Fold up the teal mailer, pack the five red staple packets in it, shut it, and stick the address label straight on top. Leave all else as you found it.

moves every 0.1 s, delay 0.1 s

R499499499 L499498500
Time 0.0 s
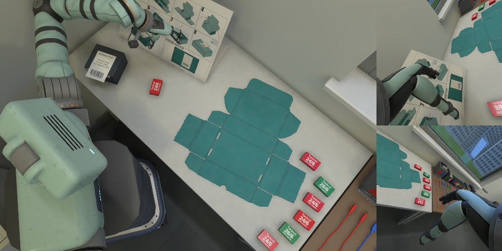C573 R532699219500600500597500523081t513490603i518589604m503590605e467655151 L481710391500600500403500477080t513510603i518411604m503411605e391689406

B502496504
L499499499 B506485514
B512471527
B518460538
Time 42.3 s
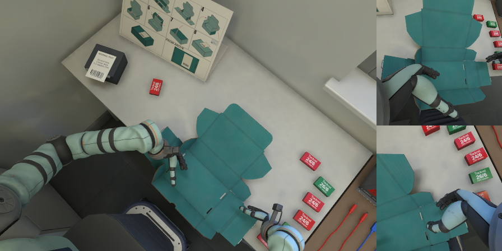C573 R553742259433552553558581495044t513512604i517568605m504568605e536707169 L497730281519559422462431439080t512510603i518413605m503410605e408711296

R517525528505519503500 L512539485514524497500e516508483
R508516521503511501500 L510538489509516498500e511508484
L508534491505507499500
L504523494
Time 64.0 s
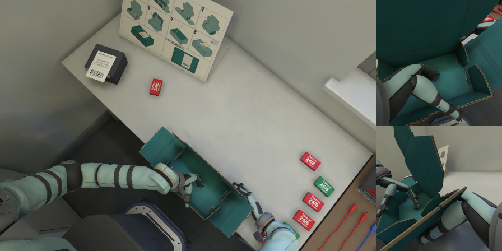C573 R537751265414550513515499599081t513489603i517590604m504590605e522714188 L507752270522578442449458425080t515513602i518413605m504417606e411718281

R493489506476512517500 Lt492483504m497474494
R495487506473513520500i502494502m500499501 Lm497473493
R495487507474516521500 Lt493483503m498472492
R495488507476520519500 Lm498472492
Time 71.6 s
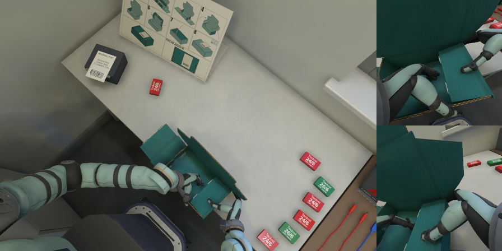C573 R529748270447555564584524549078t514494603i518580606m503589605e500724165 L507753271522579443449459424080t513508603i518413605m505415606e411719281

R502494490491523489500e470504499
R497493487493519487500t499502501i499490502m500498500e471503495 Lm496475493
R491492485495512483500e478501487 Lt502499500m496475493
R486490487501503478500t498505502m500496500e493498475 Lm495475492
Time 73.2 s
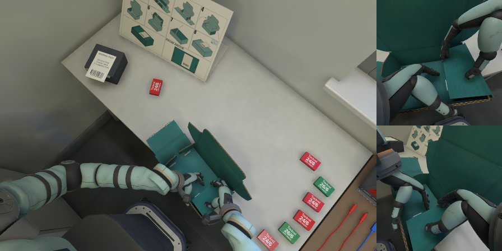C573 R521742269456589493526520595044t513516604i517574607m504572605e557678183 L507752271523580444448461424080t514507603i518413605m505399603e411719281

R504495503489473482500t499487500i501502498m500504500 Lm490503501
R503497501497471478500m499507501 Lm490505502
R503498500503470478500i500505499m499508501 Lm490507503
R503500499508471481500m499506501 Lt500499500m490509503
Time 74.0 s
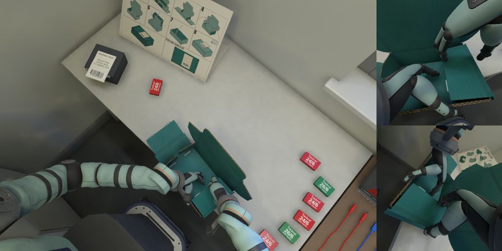C573 R526743269516599505454503589062t512503605i517576605m503579605e558675184 L508752272523580444448462424080t514507602i518413605m504402603e411719282

R502506499518485502500m500497500 Lm491516504
R501505500514490506500 Lt499499500m491517504
R499504501513491507500e506481507 Lm492517503
R500505501513491507500
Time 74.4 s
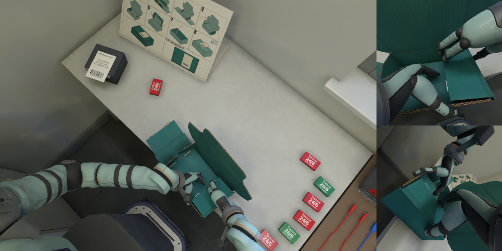C573 R526746270507595531439480577061t512502605i517576605m503576605e559672180 L508752271523580444448462424080t513507602i518413605m502411605e411719282

R506504502513494507500t500505500i500497500m500499500 Lm494511502
R508503503513496508500t501510500i500494500m500497499 Lm495505501
R501502500508496507500t501512500i500492500 Lm497500501
R498501499503498504500t500508500i500495500m500499500 Lm497497500
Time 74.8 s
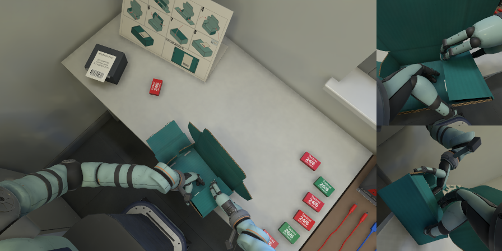C573 R528747271495588547437461567056t513505604i517573605m503574605e560660193 L508753271522579443449460424077t514507602i518413605m499422606e411719282

Rt500505500i500499500 Lm498494500
Rt500502500m500501500 Lm499492500
Rt501501500i500501500m500501500 Lm499490500
Rt501501500i500502500m500502500 Lm499488500
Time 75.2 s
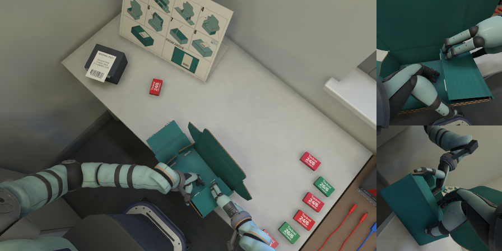C573 R528747271494588548437459566057t512504604i517572605m503575605e560660193 L507753271522579443449459424078t513507602i518413605m500421606e411719281

Rt501501500 Lm499486499
Rt501501500 Lm500484499
Lm498482498
Rt501501500 Lm499481498
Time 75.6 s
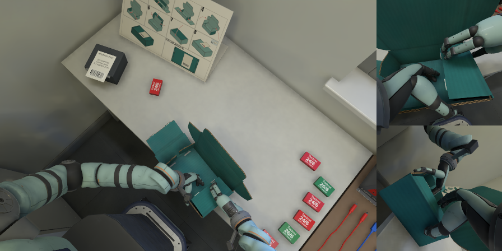C573 R528747271494588548437459566060t512503604i517574605m503576605e560660194 L507753271522579443449459424078t513507602i518413605m501420606e411719281

Ri501501500 Lm499479497
Lm500478497
Lt500499500m500476496
Lm501474495
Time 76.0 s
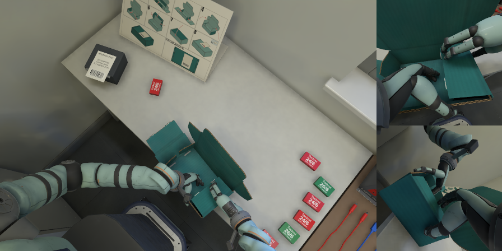C573 R528747271494588548437459566060t512503604i518575605m503576605e560660194 L507753271522579443449459424078t513507602i518413605m502418606e411719281

Lm502473494
Rt501500500 Lm501473493
Lm500474493
Lm499475492
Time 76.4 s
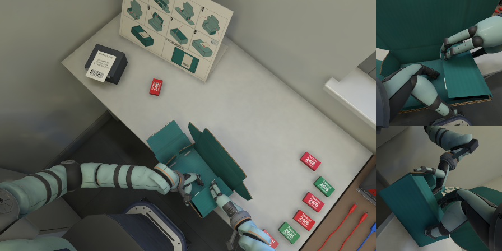C573 R528747271494588548437459566061t512502604i518575605m503576605e560660194 L507753271522579443449459424080t513507602i518413605m506412606e411719281

hold
Lm497478493
Lt501500500
hold
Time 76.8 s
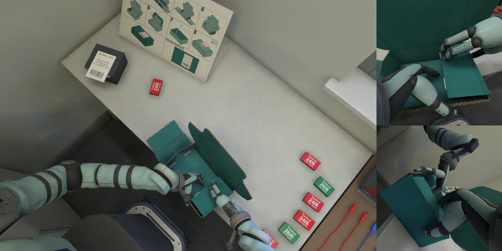C573 R528747271493588548437459566061t512502604i518575605m503576605e560660194 L507753271523579443449460424080t513506602i518413605m508405604e411719281

Lm493484495
Lm492488496
Lm491491497
Lm491493498
Lm492494499
Lm492496499
Lm492497500
Lm491499501
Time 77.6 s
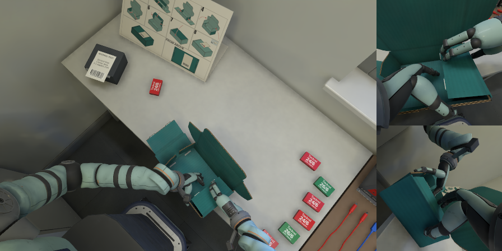C573 R528747271493588548437459566061t512502604i518575605m503576605e560660194 L507753271523579444448461424080t513507602i518413605m507403603e411719281

Lt502499500m491500501
Lm491502501
Lm490503501
Lm490505502
Lm490506502
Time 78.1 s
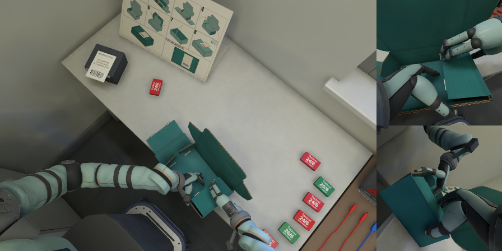C573 R528747271493588548437459566061t512502604i518575605m503576605e560660194 L508753271523579444448461424080t513507602i518413605m506403603e411719281

Lm490507503
Lm489508503
Lm489510503
Lm489511503
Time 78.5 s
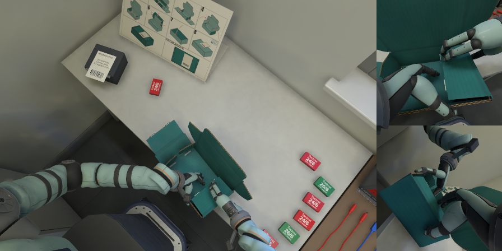C573 R528747271493588548437459566061t512502604i518575605m503576605e560660193 L508752271523579444448461424080t513507602i518413605m506404604e411719282

Lm489512503
Lm489513503
Lm489514502
Lm490514502
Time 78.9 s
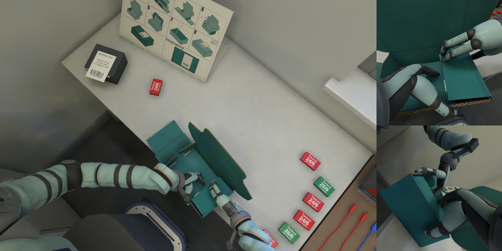C573 R528747271493588548437459566061t512502604i518575605m503576605e560660193 L508752271523580444448462424080t513507602i518413605m503408605e411719282

Lm491513502
hold
Lm493505501
Lm494501501
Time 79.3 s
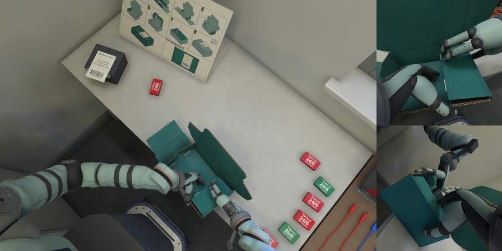C573 R528747271493588548437459566061t512502604i518575605m503576605e560660193 L508753271523579443448460424078t514507602i518413605m499419606e411719282

Lm495498501
Lm496495501
Lm497492500
R500501500498504498500t501507501i500497500m500499500 Lm498490500
R501503500495509495500t501508501i500496500m500498500 Lm498488500
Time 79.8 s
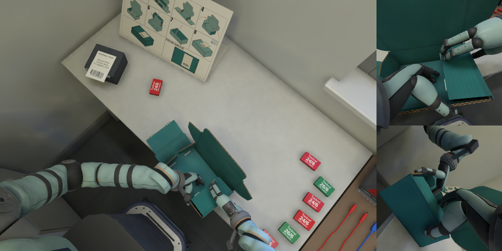C573 R528747271494588547437460567061t512502604i518575605m503576605e560661192 L507753271522579443449460424077t515507602i518413605m498421606e411719282

R500505499493507493500t501509500i499494500m500496500 Lm498486499
R497506498492502494500e495536469 Lm499484499
R498507499492500493500t501506500i500493500m500497500e490545467 Lm499482498
R502508499492501492500t503507500e489536479 Lm499481497
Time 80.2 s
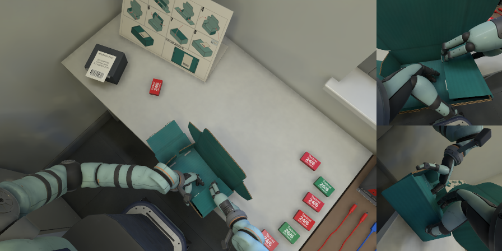C573 R528750270505592538439473575053t511507604i517572605m503573605e558675180 L507753271522579443449459424078t515507602i518413605m500420606e411719281

R503508499492501491500t502507500i501494500m500497500 Lm500479497
R502508499494501491500t501506500i500493500m500497500 Lt500499500m500477496
R502508499495501491500i500493500m500496500 Lm501476496
R502508498496501491500t500504500i500494500 Lm501475495
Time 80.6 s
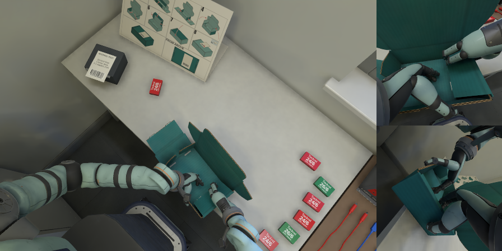C573 R529753269518594528438489578043t513513604i518567605m503569605e555683177 L507753271522579443449459424078t515507602i518413605m501418606e411719281

R502507498497500492500t500505500m500496500 Lm502474494
R502505498498500494500t500505500i500496500 Lt498503502m501476494
R502504498497501495500t500505500i500496500m500497500 Lt498504501m499480494
R502504499497501496500t500505500i500495500m500497500 Lm498484495
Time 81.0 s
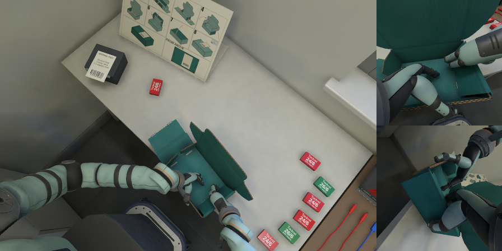C573 R530756268528593524438499578034t513518604i517563605m503565605e553686177 L507753271522579443449460424080t514508603i518413605m508404604e411719281

R502503500t500505499i500495500m500496500 Lm494490497
R502501499500500500500t501507498i500494499m500496499 Lt500501500m492494499
R501499499502499502500t501508498i500494499m500495499 Lm491496499
R501498499504498503500t501508499i500493499 Lm491498500
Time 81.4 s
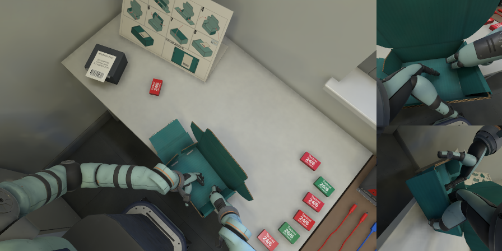C573 R531757267530593522438502578025t513522604i517559605m503561605e553686177 L507753271523579443449460424080t513511603i518413605m509400603e411719281

R501497499506497505500t501508499i500493499m500497500 Lm490500501
R501497498507496506500t501509498i500492499m500497500 Lm490502501
R500498499508496507500t500511497i500491498m500496500 Lm490504502
R500498499508495507500t500512496i500489497m500496499 Lm489505503
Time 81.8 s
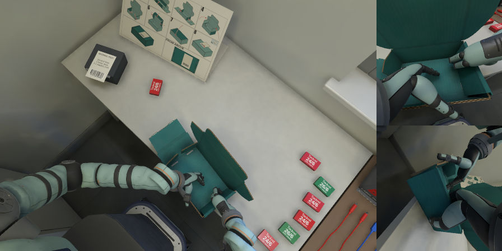C573 R531756267522592532435490575020t513524604i518557605m503557604e555682175 L508753271523579443448461424080t513512603i518413605m508401603e411719281

R498498499508495507500t501514496i500489497m500496499 Lt500498501m489507503
R499497500507497506500t501515496i499488497 Lm489509503
R501497499504498503500t501516495e506477519 Lt501497501m490510503
R501497500502499501500t501517494i499488496m500497499 Lm490512503
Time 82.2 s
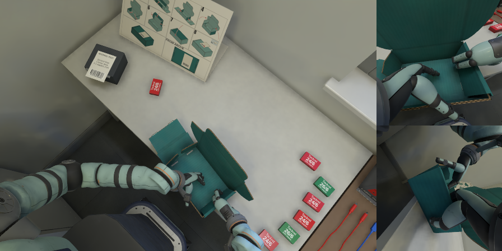C573 R531756267512589543432475569018t513525604i518556605m503555604e559672182 L508752271523579444448461424080t512513602i518413605m507402603e411719282

Rt501518494i500485495m500495498 Lt501495501m490513503
Lt501496501m490515503
Rt500519493i499484494m500494498 Lt501496501m490515503
Rt500520492 Lm490515503
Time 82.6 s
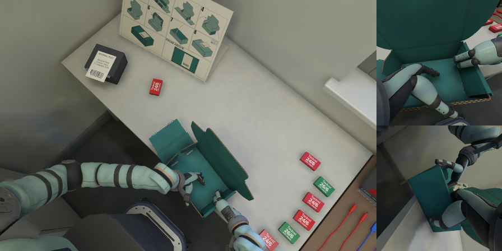C573 R532756267511589544432474569015t514526604i518555605m503554604e559671183 L508753271523579444448461424080t513510603i518413605m505407604e411719282

Rt500521492i499484494m500494498 Lt501497501
Rt501522492 Lm493508502
Rt501523491i499485495 Lt501496501
Rt501524490i499485494m501494498 Lm494500501
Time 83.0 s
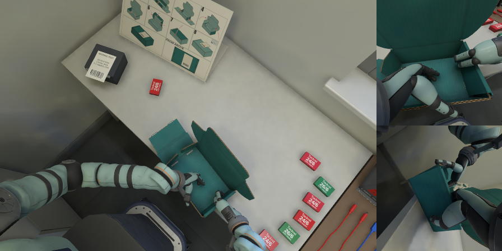C573 R532756267511589544432475569010t514529603i518551604m503551603e559671183 L508753271522579443448460424080t513510603i518413605m500420606e411719282

Rt502524489i499484494m501494498 Lm495495500
Rt502524489m501494498 Lt500495501m496491500
Rt502524489 Lm497489500
Rt502525488i499486494m500495499 Lm498486499
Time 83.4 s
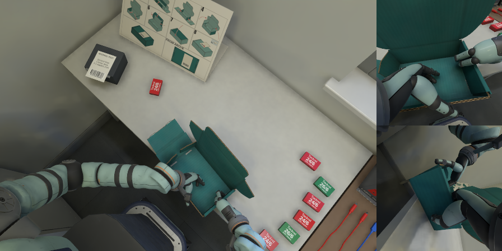C573 R532756267511589544432475569005t513530603i517547604m504548603e559671183 L507753271522579443449459424077t513507603i518413605m499422606e411719282

Lm498484499
Rt503526488m500494498 Lm499482498
Lt500498500m499480498
Lt500499499m499479497
Lm500477496
